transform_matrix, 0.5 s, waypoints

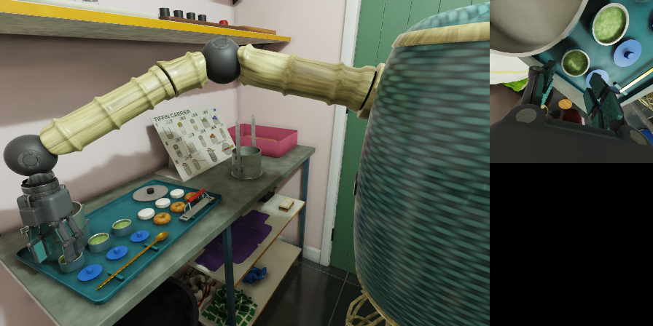R 803 266 71, -3 7 -100, -92 -39 0, 59. Base. Camera 193 504 471, 42 -83 -37, -90 -44 -3
matrix: 0.391 -0.920 -0.031 0.803 -0.917 -0.393 0.065 0.266 -0.072 0.003 -0.997 0.071; gripper: 0.059
base: 0.000 0.000 0.000

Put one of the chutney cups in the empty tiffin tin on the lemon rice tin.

matrix: 0.391 -0.920 -0.031 0.803 -0.917 -0.392 0.065 0.266 -0.072 0.003 -0.997 0.048
